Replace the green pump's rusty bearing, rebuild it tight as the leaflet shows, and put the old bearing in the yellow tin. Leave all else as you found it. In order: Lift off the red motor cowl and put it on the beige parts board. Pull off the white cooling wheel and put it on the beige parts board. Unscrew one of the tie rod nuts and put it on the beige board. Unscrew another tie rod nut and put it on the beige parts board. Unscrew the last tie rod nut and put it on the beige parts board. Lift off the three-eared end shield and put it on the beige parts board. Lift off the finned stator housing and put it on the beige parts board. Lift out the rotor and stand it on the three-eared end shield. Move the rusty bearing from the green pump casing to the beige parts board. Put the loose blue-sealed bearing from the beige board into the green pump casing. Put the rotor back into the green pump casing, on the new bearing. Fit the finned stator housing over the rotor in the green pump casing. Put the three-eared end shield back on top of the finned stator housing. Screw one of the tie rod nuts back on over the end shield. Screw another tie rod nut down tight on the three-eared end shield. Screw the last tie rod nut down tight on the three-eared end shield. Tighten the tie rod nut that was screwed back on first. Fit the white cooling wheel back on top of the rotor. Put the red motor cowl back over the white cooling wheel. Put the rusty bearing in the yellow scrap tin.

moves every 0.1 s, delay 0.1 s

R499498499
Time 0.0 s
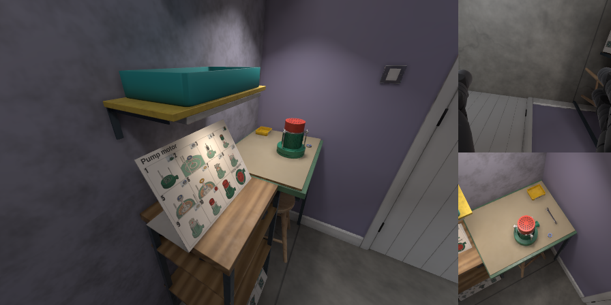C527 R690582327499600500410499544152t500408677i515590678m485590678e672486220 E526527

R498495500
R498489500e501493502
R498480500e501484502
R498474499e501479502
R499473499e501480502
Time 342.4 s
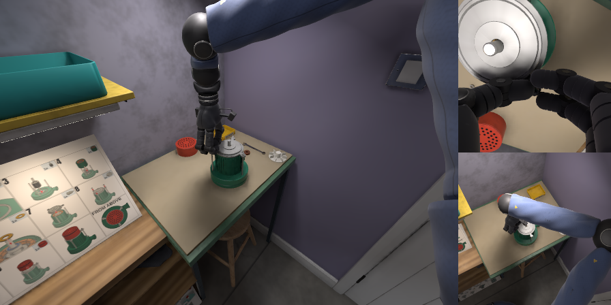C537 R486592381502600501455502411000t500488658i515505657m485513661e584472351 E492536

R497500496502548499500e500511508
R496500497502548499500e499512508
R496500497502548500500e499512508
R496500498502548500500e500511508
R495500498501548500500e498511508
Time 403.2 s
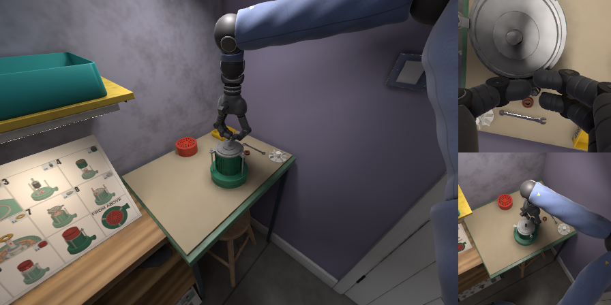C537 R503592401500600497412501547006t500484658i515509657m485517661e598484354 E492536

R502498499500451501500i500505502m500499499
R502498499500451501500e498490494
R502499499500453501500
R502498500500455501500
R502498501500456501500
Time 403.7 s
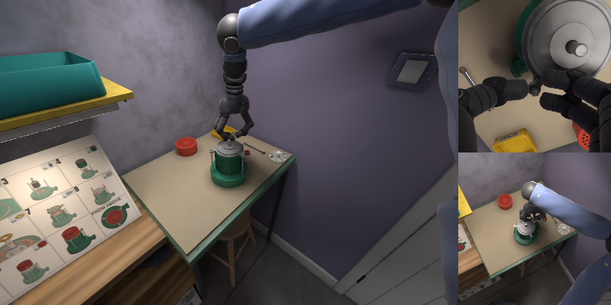C537 R505591401500600497408499460012t500482658i515516660m485517660e597478351 E492536

R501498501500455501500
R501499501500453501500
R500499501501452502500
R500499502501452502500e495491496
R500499503500452501500
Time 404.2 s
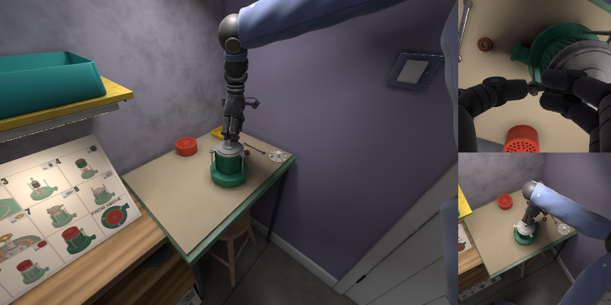C537 R506591402500600497471497404012t500482658i515516660m485517660e596474348 E492536

R498498503500451501500
R497498502501451501500e490490494
R498498501501451502500
R498498501500450502500e488488494
R497498501500450501500
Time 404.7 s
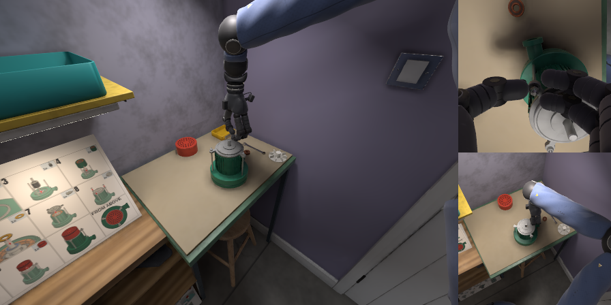C537 R506591404500600497558498418012t500482658i515516660m485517660e591468345 E492536

R495499501501450501500
R495499500501449502500e486489493
R496498499500449502500e485487492
R496498498500449501500
R496499498501449501500
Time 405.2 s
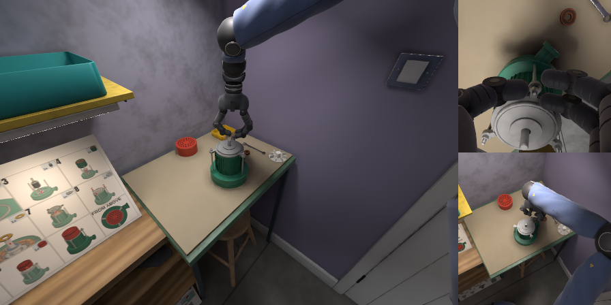C537 R504592405500600497600500499012t500482658i515516660m485517660e582460340 E492536

R496500497500448502500
R496499497500448502500e484488491
R497498496500447502500e481486489
R498498496500457501500e485490492
R499498498501478501500
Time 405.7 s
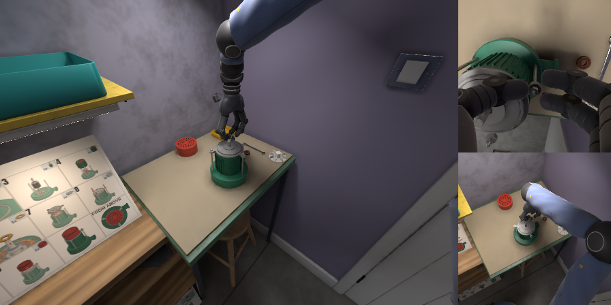C537 R502592404500600497556503583012t500482658i515516660m485517660e573452334 E492536

hold
R500499499500500500500
hold
hold
hold
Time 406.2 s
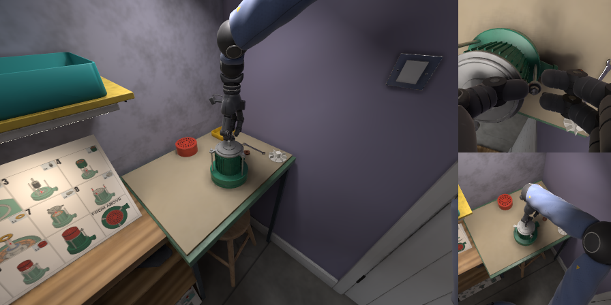C537 R502592404499600497539503592012t500482658i515516660m485517660e572451333 E492536

R499499499500502500500t500504500i500497500m500497500e503506505
Rt500505500i500495500m500495500e507508508
Rt500505500e508509509
R499498499500499500500t500504500i500495500m500495500e507508508
Rt500503500i500495500m500495500e507509508
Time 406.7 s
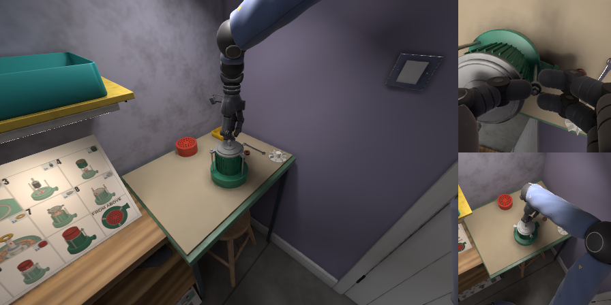C537 R502592404499600497541503591004t500486658i515512660m485513660e574453335 E492536

R499498499500505500500t500498500i500495500m500500499e511513511
R499500500500523499500t500501499i500500499m500498499e527532525
R500500501500541498500t500503497i500499498m500496497e536546533
R502500502499549498500t500506496i500498497m500493496
R502499501499551498500t500506496i500497498m500493496
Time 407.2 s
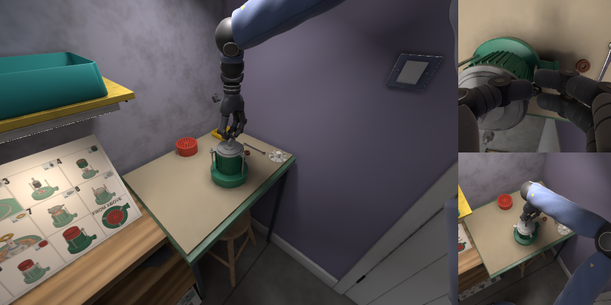C537 R502592405499600497567502574001t500487658i515508659m485513661e586465344 E492536

R502499500500551498500t500507496
R502499499500551498500t500507496m500493497
R503499499499550498500i500499500e509515509
R503499498499550498500t500507496m500492496
R503499498500550498500
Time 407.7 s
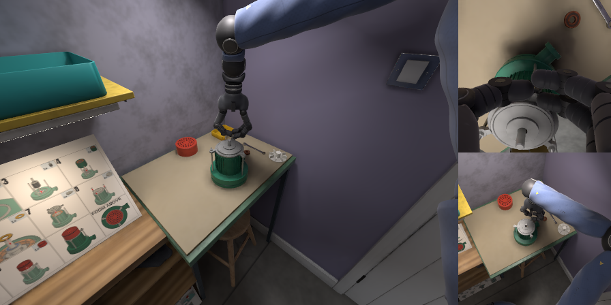C537 R504592405499600496599501489000t500488658i515505657m485513661e593474349 E492536

R503499497500548498500i500499500m500492496e506508504
R502499496499545498500e503504502
R502500496499544498500e504508504
R501500496499545498500t500507496e507513506
R501500495499547498500e506514507
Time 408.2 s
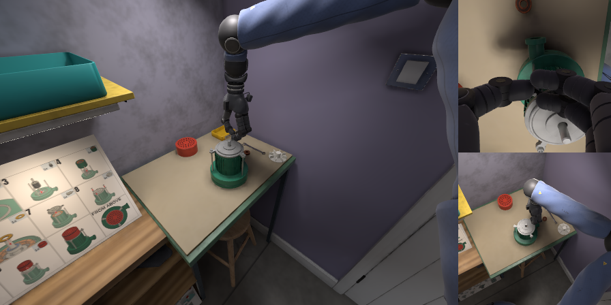C537 R506592404499600496555497416000t500488658i515504657m485513661e597479351 E492536

R500500495499548498500e506514507
R500500495499548497500e505513507
R499499495499548497500e504513507
R498500495499548497500e503513507
R498500495499548497500e503513506
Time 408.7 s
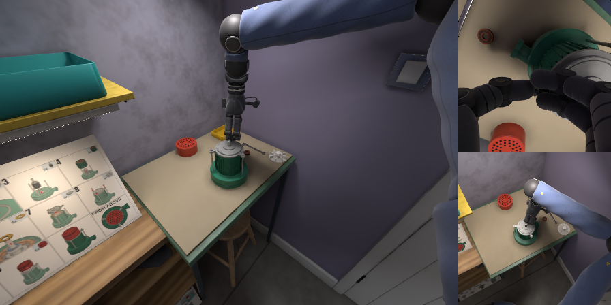C537 R506592403499600495469495405000t500488658i515504657m485513661e600485354 E492536

R497500495499548497500e502513506
R496500496499548497500e502512506
R496500497499546497500e501512507
R496500497499544497500e500508505
R496500498499544497500e496496499
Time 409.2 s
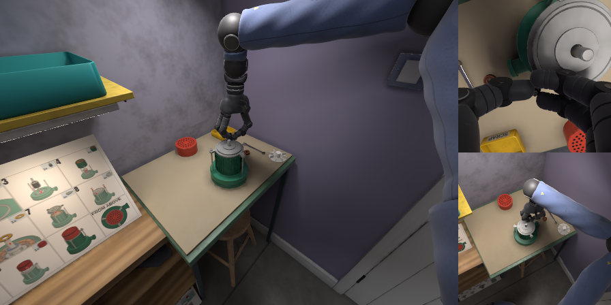C537 R505592401499600494407497465000t500488658i515504657m485513661e601490357 E492536

R496500499500545497500e496496499
R495500499500546497500e498505504
R496500500499547497500e500511507
R496500501499546497500e497504503
R496500501499544497500m500490495e495496499
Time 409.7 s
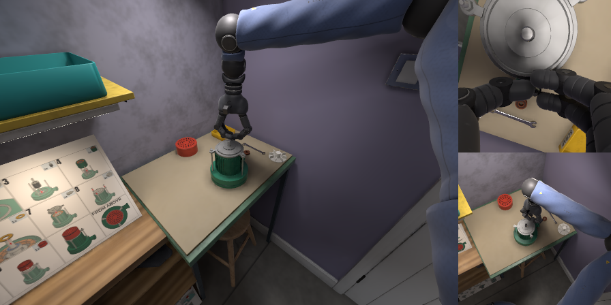C537 R503592401499600494412502547000t500488658i515504657m485513661e600491358 E492536

R497499501500529498500e497496499
R498499500500512500500
hold
hold
R498499499500498500500t500506497m500493497e497495498
